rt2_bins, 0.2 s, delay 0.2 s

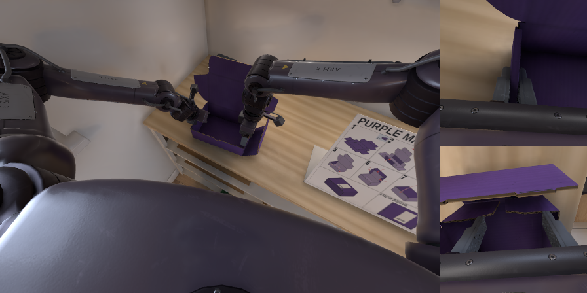R 476 1 86, 0 0 -100, -99 16 0, 79. L 548 221 48, 57 -8 -82, -13 -99 0, 9. Base. Camera 115 18 631, 45 12 -88, 26 -97 0

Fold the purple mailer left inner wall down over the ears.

0 128 128 128 128 128 128 70 129 127 119 128 128 128 238 128 128 128
